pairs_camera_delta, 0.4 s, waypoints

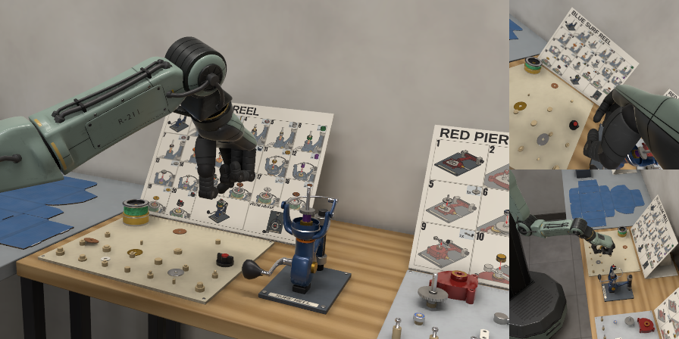R -61 47 962, -5 96 26, 42 -22 88, 7, tips 22 37 128, 24 74 130, 8 52 89, -13 48 80. Base. Camera 440, 5 -97 -25

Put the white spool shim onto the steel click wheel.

position x=-144 y=+62 z=+55 rotation rx=-0.4 ry=+7.5 rz=+2.0 grip=-1 thumb thumb_x=+0 thumb_y=+1 thumb_z=+0 index index_x=+0 index_y=+0 index_z=+1 middle middle_x=+0 middle_y=+0 middle_z=+0 ring ring_x=+0 ring_y=+1 ring_z=-1 | base forward=+0 left=+0 turn_left=+0.0
